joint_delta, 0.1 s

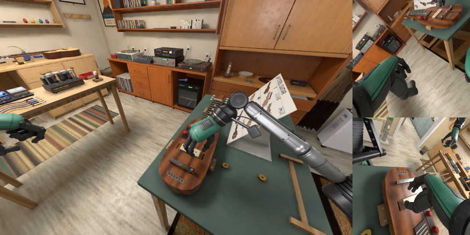R joints 56 41 -43 108 94 -88 -53, 409 -82 926, 4 4 -100, -28 96 2, 33, tips 15 23 124, 24 70 125, 6 71 126, -10 40 66, -22 39 59. L joints 98 108 -82 109 118 -71 -44, 365 449 1005, 0 0 -100, -73 68 0, 13, tips 17 -27 106, 17 -67 108, 6 -43 74, -10 -40 66, -21 -39 59. Torso joints 225. Base. Head 0 30. Camera 135 0 1293, 79 0 -61, 0 -100 0

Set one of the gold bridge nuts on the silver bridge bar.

R478520506530504508506499t500500500i500500500m500501500r500500500l500500500 L500500500500499500500501t500500500i500501499m500499499r500500500l500500500 B500500500
